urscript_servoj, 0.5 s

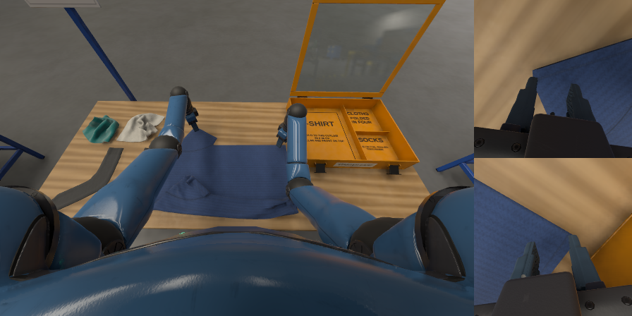R joints 3 27 84 2 -109 -45, 595 -241 49, 3 2 -100, 67 -74 0, 40. L joints 4 51 39 4 -89 -65, 710 246 44, 4 -7 -100, -88 -48 0, 40. Torso joints 637. Base. Head 0 60. Camera 97 0 746, 50 0 -87, 0 -100 0
servoj([0.0608, 0.4717, 1.4631, 0.0271, -1.9024, -0.7850]) # right
rq_move(146) # right
servoj([0.0745, 0.8925, 0.6861, 0.0754, -1.5466, -1.1416]) # left
rq_move(147) # left
set_torso([0.637])
set_base([0.000, 0.000, 0.0000])
set_head([0.0014, 1.0482])

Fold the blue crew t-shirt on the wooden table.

servoj([0.0627, 0.4545, 1.4240, 0.0092, -1.8708, -1.0266]) # right
rq_move(155) # right
servoj([0.0521, 0.9795, 0.4581, 0.0164, -1.4373, -1.3364]) # left
set_head([0.0028, 1.0464])
